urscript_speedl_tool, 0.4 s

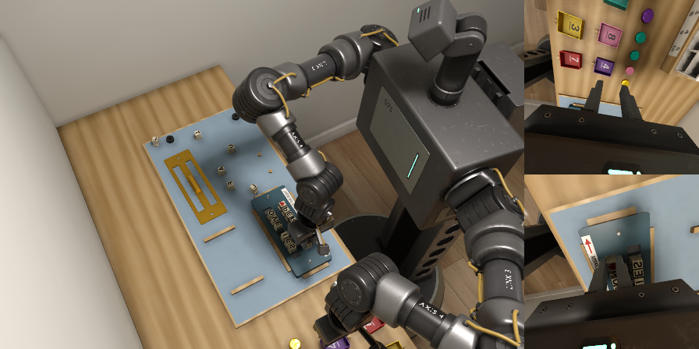R 110 1191 554, 0 100 0, -88 0 -48, 16. L 150 1063 277, 0 100 0, -89 0 -47, 31. Base. Camera 2061, -1 84 54, 100 1 0

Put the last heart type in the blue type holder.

speedl(in_tool([0.001, 0.001, 0.014, 0.00, 0.00, 0.00]), a=5) # right
rq_move(255) # right
speedl(in_tool([0.000, 0.000, 0.000, 0.00, 0.00, 0.00]), a=5) # left
rq_move(184) # left
set_base([0.000, 0.000, 0.000])
